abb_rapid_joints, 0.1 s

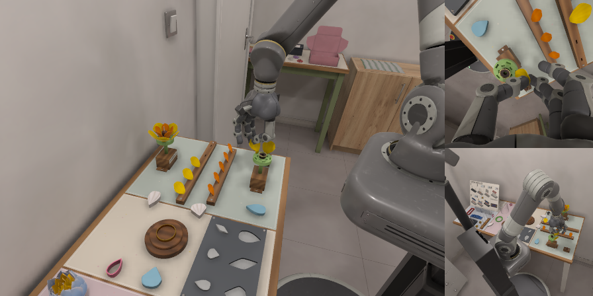R joints 46 27 45 130 -45 40 29, 456 -43 151, 0 0 -100, 96 -26 0, 0, tips 0 8 164, 30 46 178, 0 24 177, -30 46 178. Torso joints 836. Camera 138 591 602, 48 -67 -57, -80 -60 5
MoveAbsJ [46.2,27.1,44.6,130.4,-44.6,40.1,29.3], vmax, fine, tool0;
g_MoveTo 0.0;
Set_thumb [0.0,7.8,164.0];
Set_index [30.3,46.4,178.0];
Set_middle [0.0,24.5,177.3];
Set_ring [-30.3,46.4,178.2];
Set_torso [835.8];

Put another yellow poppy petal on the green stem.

MoveAbsJ [45.9,27.3,44.1,130.6,-44.9,39.6,29.8], vmax, fine, tool0;
Set_thumb [0.0,10.7,162.0];
Set_index [30.3,47.2,178.5];
Set_middle [0.0,15.5,174.5];
Set_ring [-30.3,47.2,177.9];
